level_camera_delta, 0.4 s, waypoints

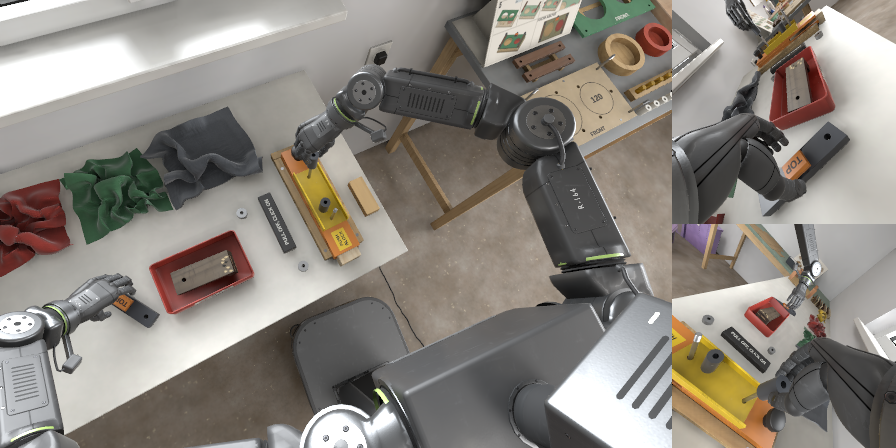R 56 705 355, -3 100 0, -87 -2 -50, 17, tips 13 23 104, 17 53 105, 3 53 105, -11 47 102, -23 48 92. L -342 823 44, 0 100 0, -60 0 -80, 48, tips 13 -9 104, 18 -69 105, 3 -70 105, -10 -70 102, -23 -72 92. Base. Camera 866, 14 95 27, 99 -15 0

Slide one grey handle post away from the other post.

R499504499500500500485t502512497i500492498m500497499r500501500l500500500 L500500500t500500500r500500500l500500500 B500500500
